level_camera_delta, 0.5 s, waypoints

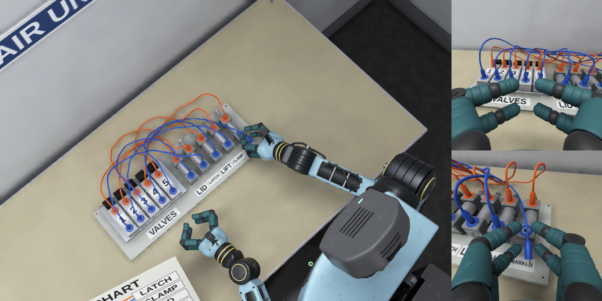R -6 1638 610, -69 51 52, 61 0 80, 11, tips 19 -14 131, 19 14 131, -19 19 131, -19 -15 131. L -177 1580 341, -72 18 67, 68 0 73, 16, tips 19 16 109, 19 -16 109, -19 -16 109, -19 16 109. Base. Camera 1703, -4 94 33, 100 4 0

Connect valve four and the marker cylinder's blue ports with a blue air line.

R487510508456497442499t500499500i500500500m500500500r500500500 L500500500500500500499t500500500i500499500m500500500r500500500 B500500500
